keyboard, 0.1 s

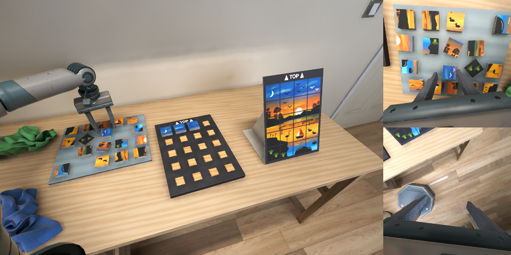R 538 337 100, 0 100 0, 96 0 -29, 128. L -388 558 576, 0 100 0, -88 0 -47, 61. Base. Head 17 44. Camera 611, 0 70 72, 100 0 0

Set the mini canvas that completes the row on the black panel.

L> a2 f1 e3
